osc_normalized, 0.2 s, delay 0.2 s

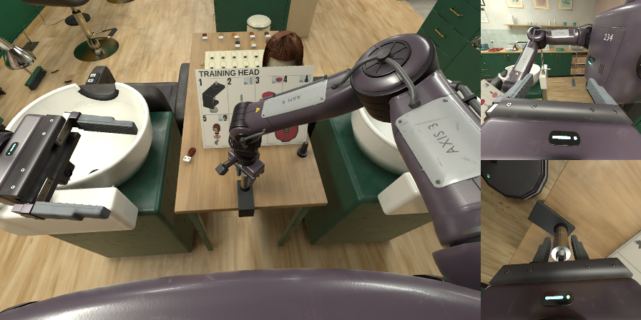R 490 -41 85, 0 0 -100, 75 66 0, 40. L 288 152 506, -11 -99 -7, -99 12 -7, 110. Base. Head -3 57. Camera 125 -1 755, 54 -3 -84, -6 -100 0

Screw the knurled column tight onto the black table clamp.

[0.000, 0.000, 0.000, 0.000, 0.000, 0.000, 0.59, 0.000, 0.000, 0.000, 0.000, 0.000, 0.000, -1.00, 0.000, 0.000, 0.000, 0.000, 0.000]
